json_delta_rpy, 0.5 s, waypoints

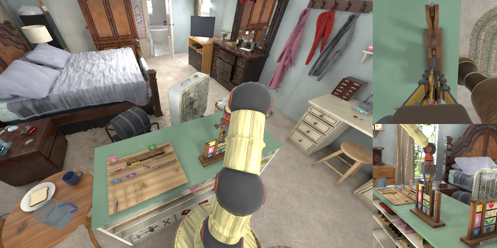R 377 -466 188, 0 0 -100, -97 26 0, 8. Base. Camera 39 134 954, 56 -45 -69, -63 -78 0

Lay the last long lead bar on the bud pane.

{"arm": {"position": {"x": 0.1, "y": 0.6, "z": 0.5}, "rotation": {"roll": 0.0, "pitch": -0.1, "yaw": 0.2}, "grip": 0.18}, "base": {"forward": 0.7, "left": 0.2, "turn_left": 0.0}}
